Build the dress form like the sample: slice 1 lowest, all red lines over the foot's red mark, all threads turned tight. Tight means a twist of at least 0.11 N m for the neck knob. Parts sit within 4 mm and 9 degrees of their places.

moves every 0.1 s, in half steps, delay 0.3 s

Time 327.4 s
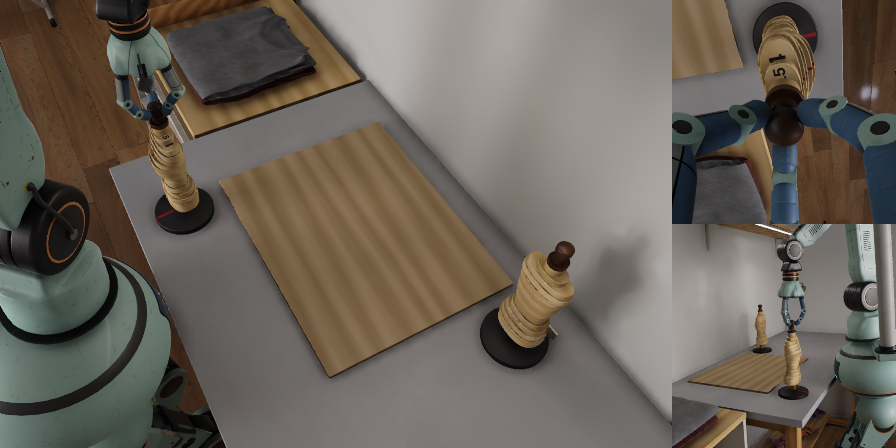C553 R426670437500600500407500537021t500482646i517509647m485509646e410558367

R500500500500612500500
R500500500501610501500
R500500500501608501500
R500500500501610501500
R499500501501610501500
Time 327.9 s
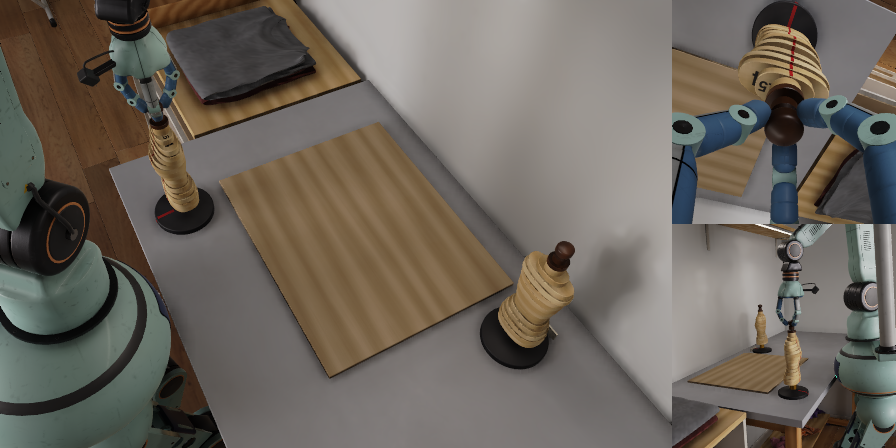C553 R426670437500600500486500599021t500481646i517509647m485509647e410558367

R499500501501608501500
R499500501501608501500t500507497i490496495m508494495
R500500500500612500500
R500500500500612500500
R499500501501612501500
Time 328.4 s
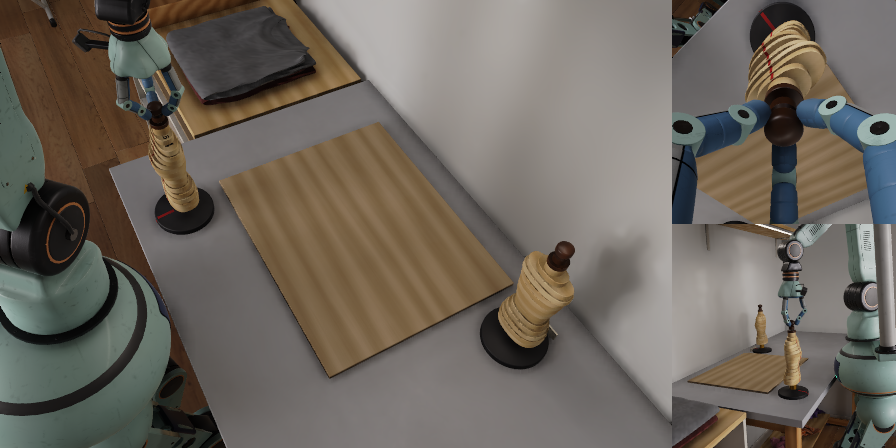C553 R426670436500600500577500564021t500481646i516509647m484509647e410558367

R500500500501610501500
R500498500501612501500
R500498500500608500500
R500500500500612500500
R500500500500610500500
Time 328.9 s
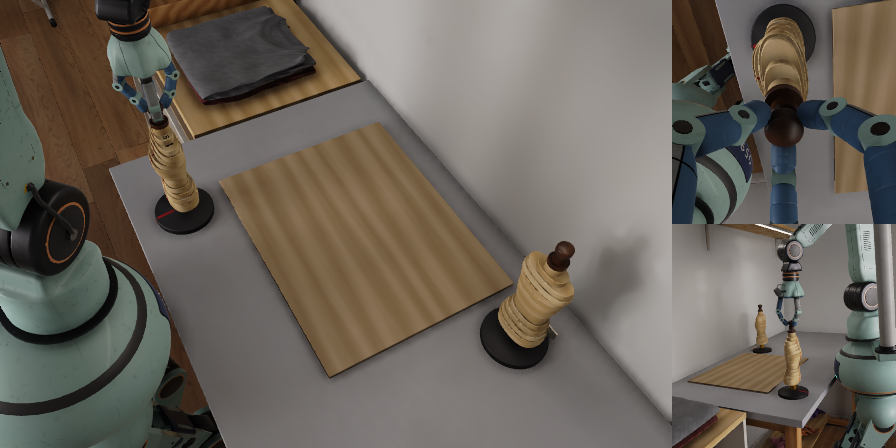C553 R426671436500600500594500466021t500482646i516509647m484509646e410558367

R500498500503612500500
R500498500503602500500
R500498500500564500500
R500500500499522501500
R500500500500504500500
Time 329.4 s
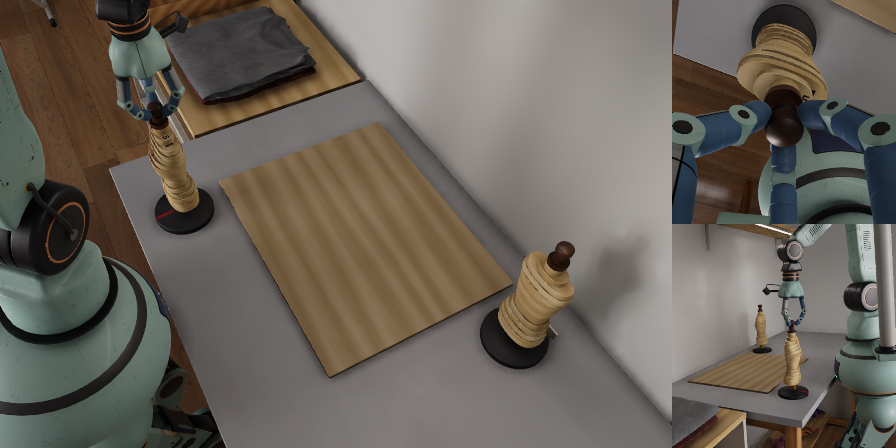C553 R426670436500600501519501402021t500482646i516510647m484509646e410557366

R500498500
hold
hold
hold
hold
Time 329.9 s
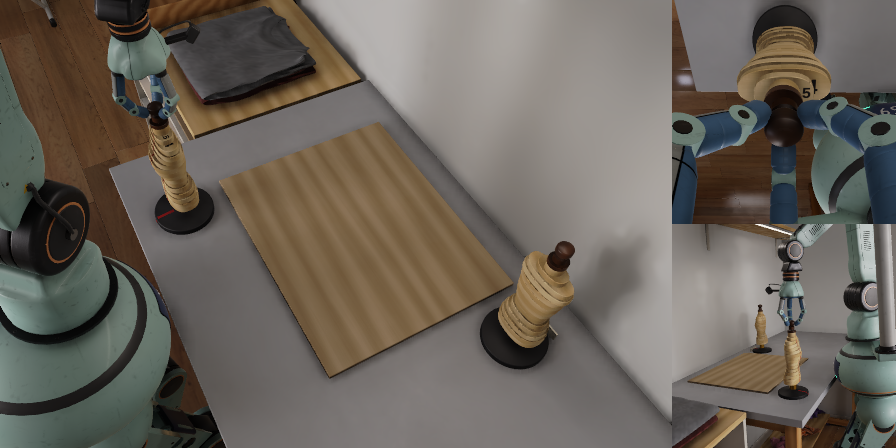C553 R426670436500600500500500400022t500481646i516510647m483509646e410557367

hold
hold
Rt500503498i495497498m504497498
Rt500499500i499500500m501500500
Rt500498500i502501500m498501500
Rt500497500i503502500m497502500
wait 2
R500500500500476500500t500499500
R500500500499430499500i501500500
R500500500499400499500
R500500500499390499500
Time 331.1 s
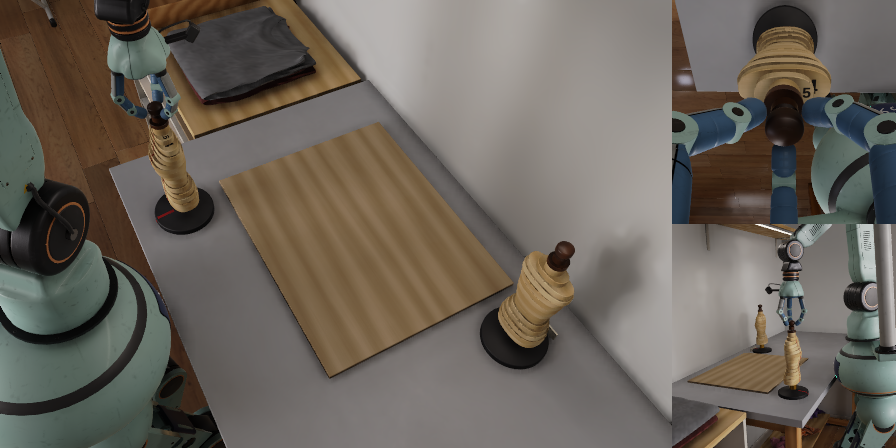C553 R426670437500600500508500400029t500478646i519512647m481511646e410557367

R500500500500390500500
R500500500500390500500
R500500500499392499500
R500500500499388499500
R500500500499392499500
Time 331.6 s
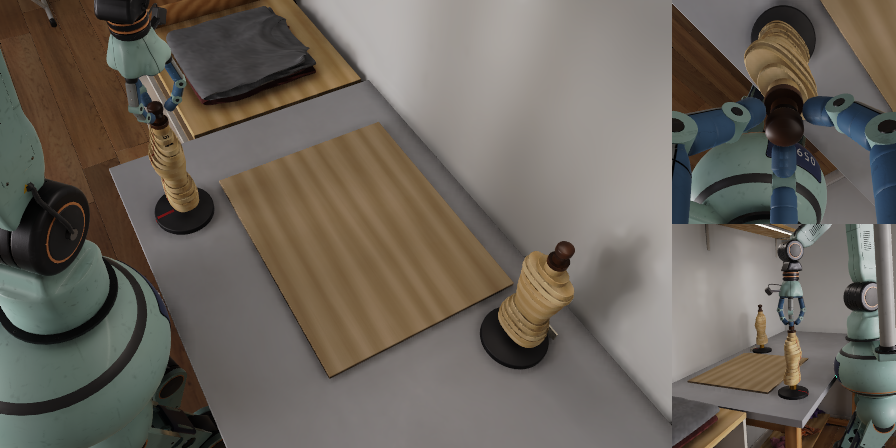C553 R426670437500600500592500461029t500478646i520511647m480511646e410557367

R500500500499390499500
R500500500500388500500
R500500500500388500500
R500500500499390499500
R500500500499390499500
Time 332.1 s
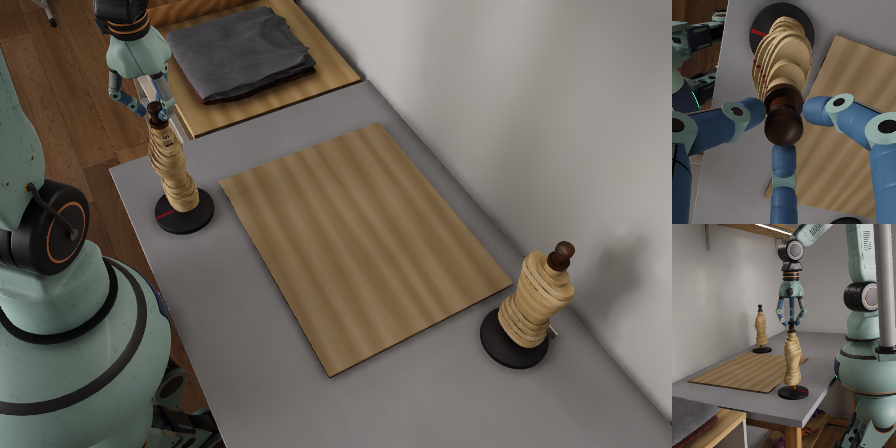C553 R426670437500600501581500559029t500478646i520511647m480511646e410557367

R500500500499390499500
R500500500499392499500
R500500500499390499500
R500500500499388499500
R500500500499388499500
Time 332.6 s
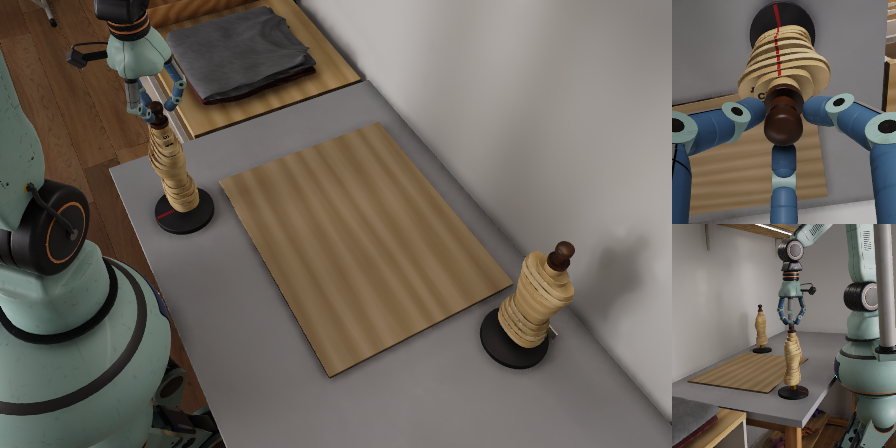C553 R426670437500600500501500600029t500478646i520511647m480511646e410557367

R500500500499388499500
R500500500499388499500
R500500500500390500500
R500500500500390500500t500504500i495497500m504498500
R500500500499390499500
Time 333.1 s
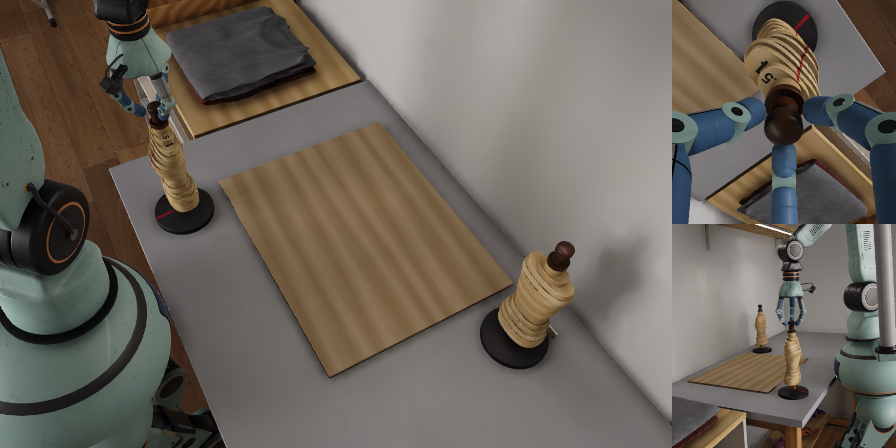C553 R426670436500600500414500551029t500478646i520511647m480511646e410557367

R500500500499414499500t500504500m504498500
R500500500500460500500t500499500i499499499m504497500
R501500501500514500500t500502499i496497498m503499499
R500502500500568500500t500505498i492495496m507497497
R500502500500600500500t500506498m507496496
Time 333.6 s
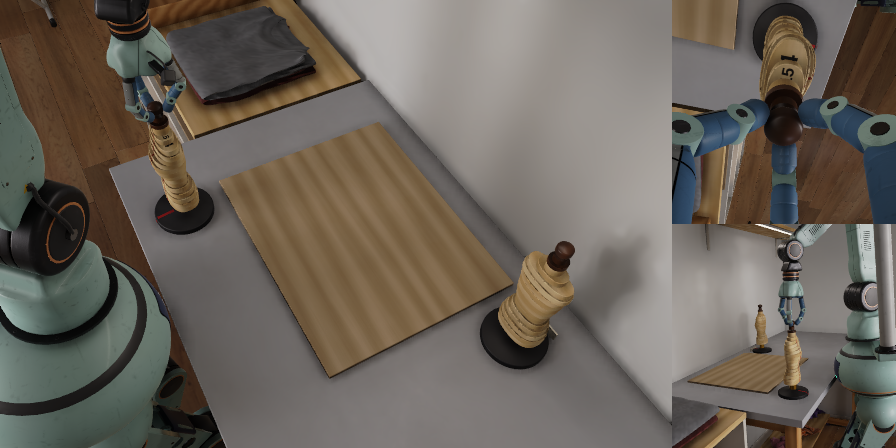C553 R426670436500600500403500474023t500480647i517510647m483509647e410557367

R500500500501608501500i491496496m506495496
R500500500501612501500t500506498i490496496m507494496
R500500500501610501500i489496495
R500500500500610500500t500507497i488496495m508493495
R501500501500608500500
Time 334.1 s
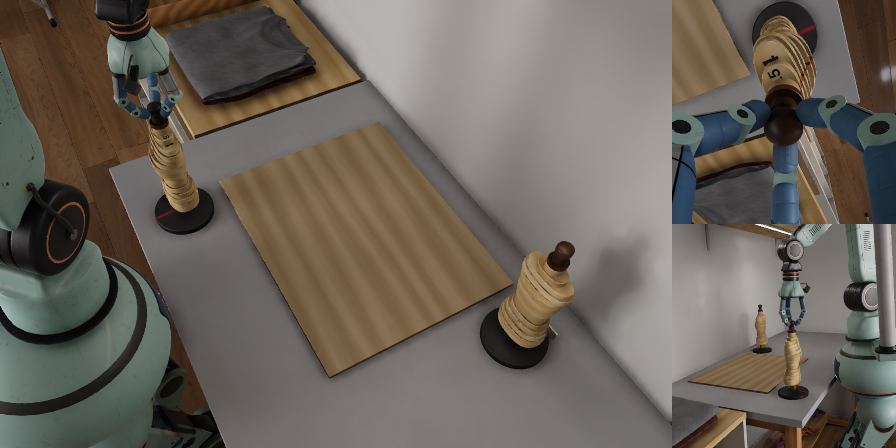C553 R426670436500600500417500556021t500481646i516508647m485510646e410557367

R501500501501608501500
R500500500501608501500
R500500500501610501500
R500500500501610501500
R501500499501608501500
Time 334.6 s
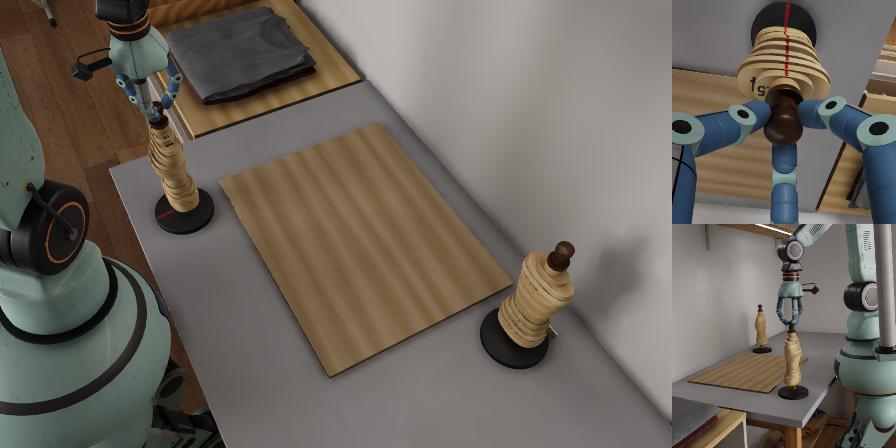C553 R426670437500600500505500600021t500482646i516509647m484510646e410558367

R501500499501610501500
R500500500500612500500
R500498500500612500500
R500498500501612501500
R500500500501610501500
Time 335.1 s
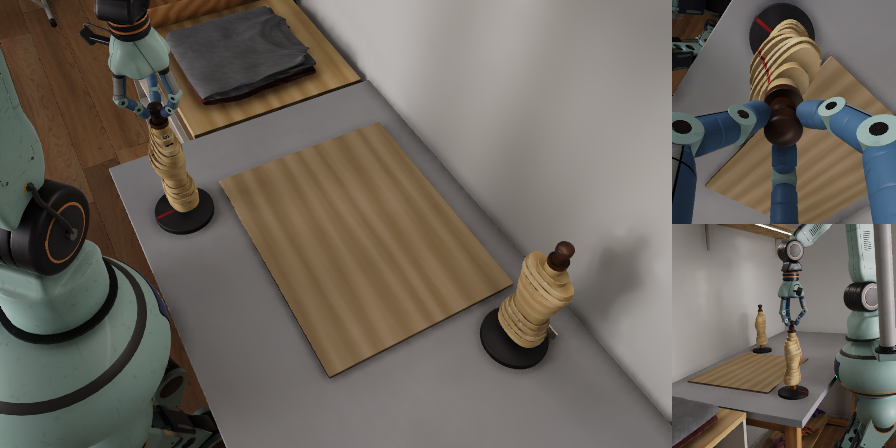C553 R426671437500600500588500547021t500482646i515509647m484509646e410558367

R500500500501612501500
R500498500500610500500
R500498500500610500500
R500500500501610501500
R500498500501608501500
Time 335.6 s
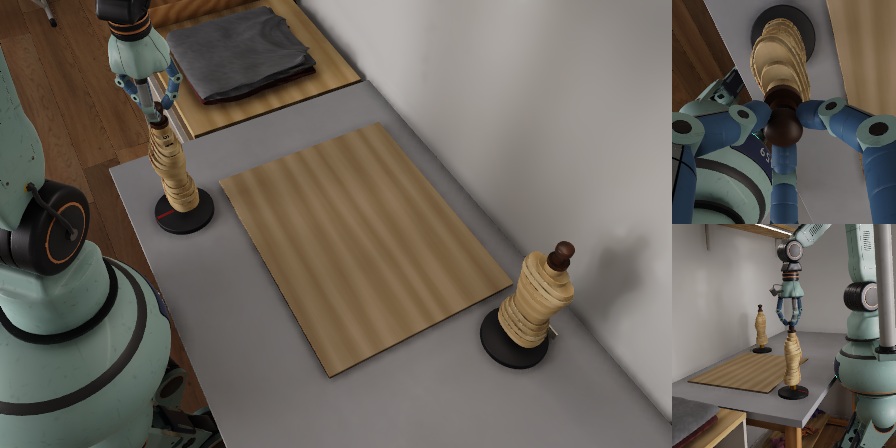C553 R426670437500600500579500439021t500482646i515509647m484509646e410558367

R500498500500608500500
R500500500500588500500
R499498501500542500500
Rt500505498i490496496m507495497
Rt500504498i492497496m506496497
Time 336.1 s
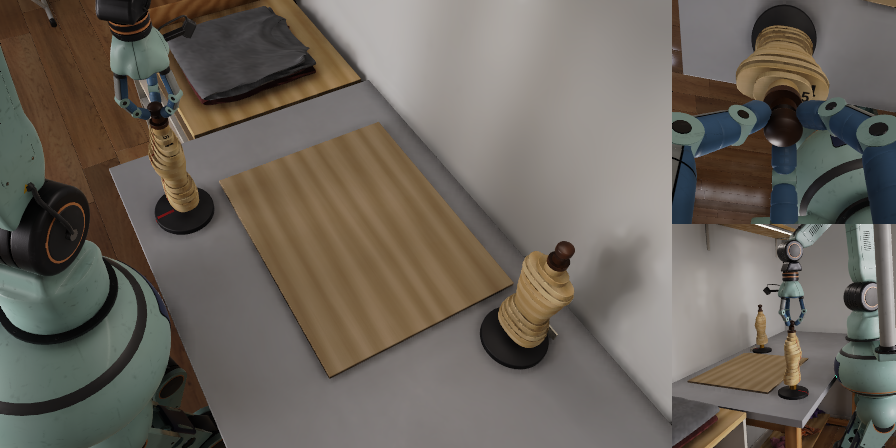C553 R426671436500600500505500400021t500482646i515509647m484509646e410558367

Rt500505498i491497496m507495497
R500500500t500502499i495498498m504497498
Rt500500501i500499500m500499500
Rt500498500i502501500m498501500
Rt500497500i503502500m497501500
hold
Rt500499500
Rt500499500i502501500
